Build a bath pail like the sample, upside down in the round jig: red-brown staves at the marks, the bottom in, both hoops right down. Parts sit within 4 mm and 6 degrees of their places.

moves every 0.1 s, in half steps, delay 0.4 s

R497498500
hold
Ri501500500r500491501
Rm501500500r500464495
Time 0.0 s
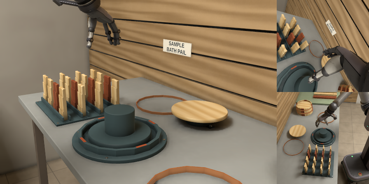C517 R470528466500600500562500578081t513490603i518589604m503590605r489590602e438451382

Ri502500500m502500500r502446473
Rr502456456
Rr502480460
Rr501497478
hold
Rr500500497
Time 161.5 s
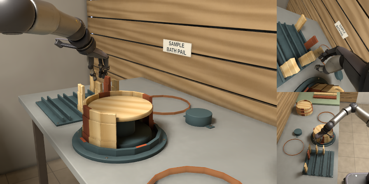C517 R462559496504600505563494577019t513524605i520555606m505555605r492533555e435503402

R466498632501520498500e472508637
R467498630501520498500e460514640
R467498630501520498500e446518638
R468502626500520497500
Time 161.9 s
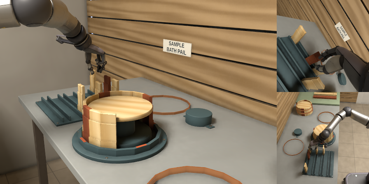C517 R457559519504600505573494568019t513524605i520555606m505555605r492533555e435501427

R474518600501516498500
R479536568500512500500
R489542532
R496536512501504498500
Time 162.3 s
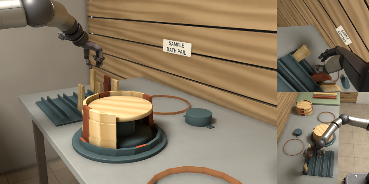C517 R452560542505600504581493559019t513524605i520555606m505555605r492533555e427504451

R499520502
hold
hold
hold
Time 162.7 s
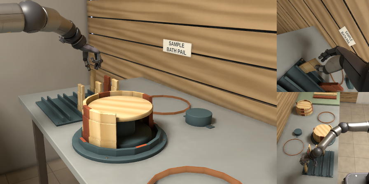C517 R449566551505600504584494554019t513524605i520555606m505555605r492533555e419509462

hold
R498498499
R498498496
hold
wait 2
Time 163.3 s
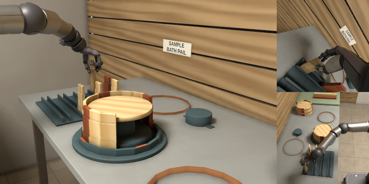C517 R449567551506600504584493554019t513524605i520555606m505555605r492533555e419510462

hold
R497502500t500507499i500493499m500495500
R496508502499500502500
Rt500506500i500494500m500495500
Rt500504500i500495500m500495500
Rt500504500i500495500m500495500
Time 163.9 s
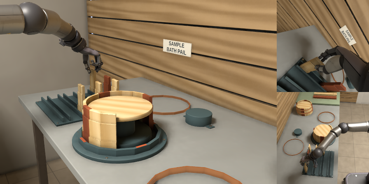C517 R449567550506600504584493554019t513524605i520555606m505555605r492533555e419509461

Rt500499500i500499500m500495500
Rt500505498i499498499m500499499
Rt501510496i499496498m500498498r500501498
Rt501514495i499495498m500497497r500500497
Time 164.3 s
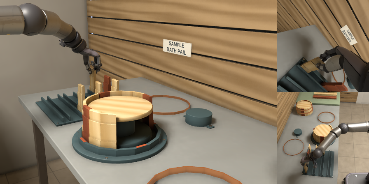C517 R449568551505600504584494554006t513530605i520548606m505549606r492533555e419510462

Rt501512496
Ri498494498m499495498r500500498
R498496499r500500498
R498486499r500500498
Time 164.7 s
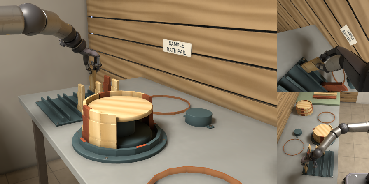C517 R449569551505600503584494554005t513531604i520547605m506549605r492534554e419510462

R498472499
R497444500500496500500r500500498
R496418499500492500500e510466488
R498394493500484500500e517454475
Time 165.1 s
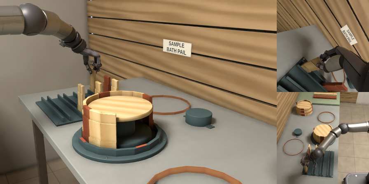C517 R449568551505600503584494554004t512531604i519548606m505548605r492534551e419510462

R501378486501480498500r500501498e522446463
R509374466500476500500e528440446
R515382443500476500500e538446428
R523406413500476500500e547456399
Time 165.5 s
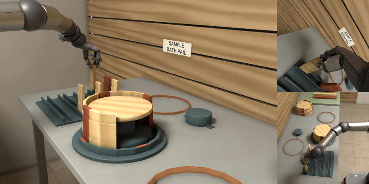C517 R449558551505600504582494556004t512531604i519548606m505548605r492534549e420504460

R528432392500476500500r499501499e551472379
R533460378500474500500e548488367
R534480371500474500500e540504363
R535494369500476500500e529512362
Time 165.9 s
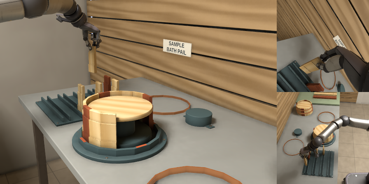C517 R451538544505600505574493567004t512531604i519548606m505548605r492535548e427495448

R535498369500476500500e516516364
R535498369500476500500e506520371
R535498369497474500500e496526377
R535498369497474500500e487528382
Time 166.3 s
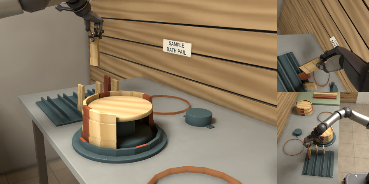C517 R457531523504600506562493578004t512531604i519548606m505548605r491536547e434494424

R535498369499476502500e479530388
R535498369500476500500
R537498368500476500500
R535498369498474499500
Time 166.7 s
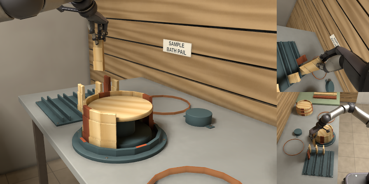C517 R464531500504600506550493586004t512531604i519548606m505548605r491536547e435498402

R535498369500474500500
R537498371500474500500
R538498369500476500500
R537498371498476499500
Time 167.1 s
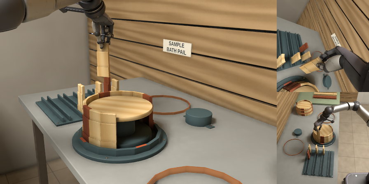C517 R471531476503600507537493593004t512531604i519548606m505548605r491536547e430503384

R535498369498474499500
R535498369498474499500
R537502371499474502500
R537512374499476502500
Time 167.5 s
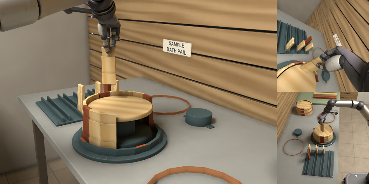C517 R478531453501600507523492597004t512531604i519548606m505548605r491536547e424506374

R535526379500476500500t501510497r500501500
R529558400498474499500
R522588425498474499500
R512612463498474499500
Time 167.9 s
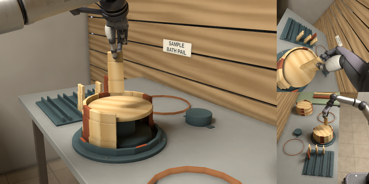C517 R485531430500600507507493599004t512531604i519548606m505548605r491536547e422506371

R505618494498478499500
R500602510498484499500
R497578513498490499500
R495546509
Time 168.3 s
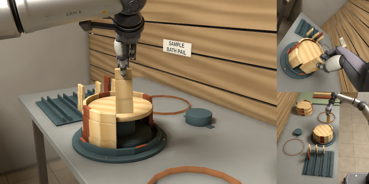C517 R490542413499600507492492599004t512531604i519547605m505548605r491536547e424508374

R495522506
hold
R499500502
hold
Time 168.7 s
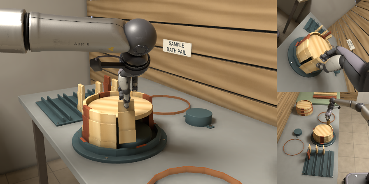C517 R490560414499600507483493598004t512531604i519547605m505548605r491536547e426510377

R499498502
hold
R499498502502500501500
R500498503506500505500
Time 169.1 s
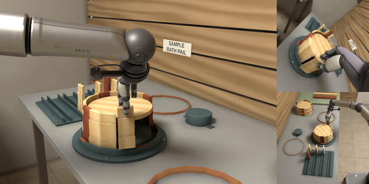C517 R490561414499600507482493598004t512531604i519547605m505548605r491536547e426511377

R502500507511500506500
R500502516511500506500
R497502523
R494500523502502501500
R492500517
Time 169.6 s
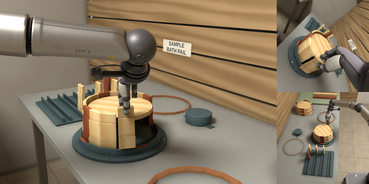C517 R490561415497600509483491598004t512531604i519547605m505548605r491536547e427511378

R492500509500504500500
R495502503
R496500502
Re497508495
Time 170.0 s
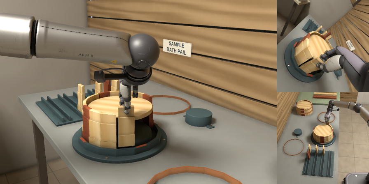C517 R490562418495599512483487598004t512531604i519547605m505548605r491536547e427511379

hold
hold
hold
hold
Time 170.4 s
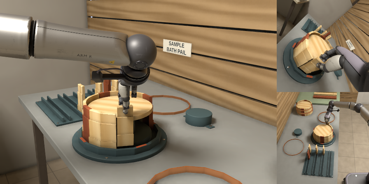C517 R490563419495599513485487598004t512531604i519547605m505548605r491536547e427511378

hold
hold
R497498503
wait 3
R496504502
R496508502
R497512500498502499500
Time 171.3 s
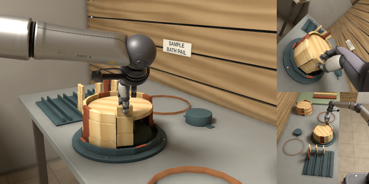C517 R490562419495599513485487598004t512531604i519547605m505548605r491536547e426512378

R497514503
R497512507494502498500
R494506513488502498500
R496502512488502498500
hold
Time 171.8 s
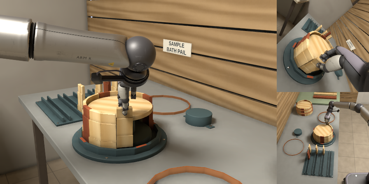C517 R489564419496599512485487598004t512531604i519547605m505548605r491536547e426512377

hold
hold
R499502502t500507498i500496499m500496498
R500506503500500503500t500503499i500499499m500499499
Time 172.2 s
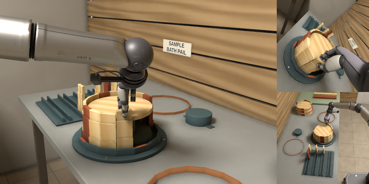C517 R489566421496600507486493599004t512531604i519547605m505548605r491536547e426512377

R500506503t500499500i500501500m500501500
Rt500498500i499502500m500502500
R499500502499500502500t500497500i500503500m500503500
R497494500t500496500i500504500m500505500
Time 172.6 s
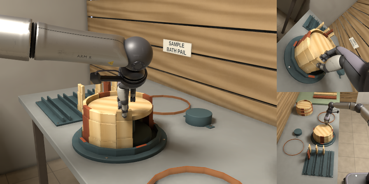C517 R489566421496600506486493599005t512530604i520547606m505548605r491536547e426512378

R497474500t501494500i500507500m500506500r500499504
R497450500i500506500r501497505
R497434500r501498505
R497434500r500499504
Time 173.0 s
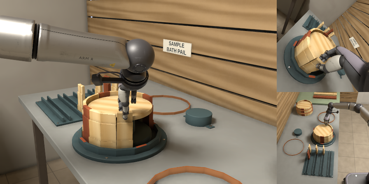C517 R489567421495600506486493599010t512528604i519550605m505551605r491536547e427512379

R499454502r500500504
hold
hold
hold
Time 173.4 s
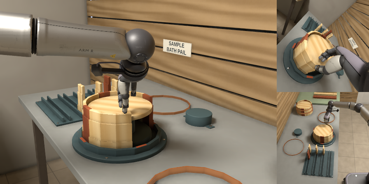C517 R489559421495600506486493599021t513523604i519556605m505556605r492534552e426510377

hold
B499495504
B498487512
B497477521
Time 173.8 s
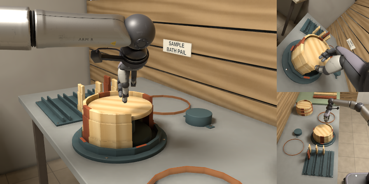C517 R489555421495600506486493599021t513522604i519556605m505556605r492534555e426509377

B496468528
B496459536
B495452543
B494446548
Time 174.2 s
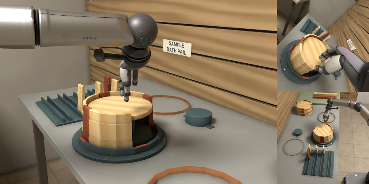C517 R492555422495600506483493598021t513522604i519556605m505556605r492534555e431509377

B494441552
B494437556
B494434559
B494432561
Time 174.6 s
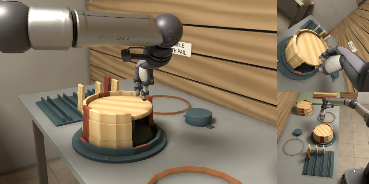C517 R504555426494600505471493595021t513522604i519556605m505556605r492534555e449509373

R499498502 B494432561
B494434559
B494437557
B494441554
